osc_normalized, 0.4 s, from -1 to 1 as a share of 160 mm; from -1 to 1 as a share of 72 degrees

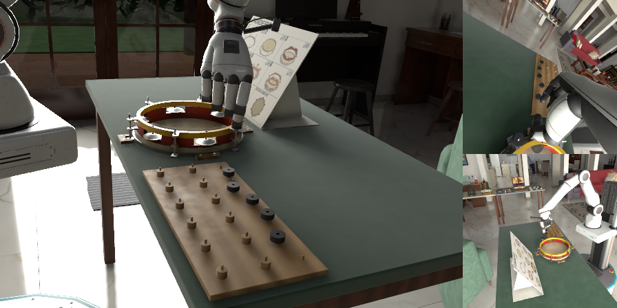R 507 -201 99, 0 2 -100, -59 -80 -1, 19, tips 24 38 155, 24 95 156, 9 61 105, -14 57 94, -31 55 85. Base. Camera -146 -936 426, 61 69 -38, 76 -64 6

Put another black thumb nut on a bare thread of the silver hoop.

[-0.241, -0.253, -0.022, 0.000, -0.002, 0.467, 0.72, 0.000, 0.000, 0.000, 0.000, 0.000, 0.000, 0.000, 0.000, 0.000, 0.000, 0.000, 0.000, 0.000, 0.000, 0.000, 0.000, 0.000, 0.000]
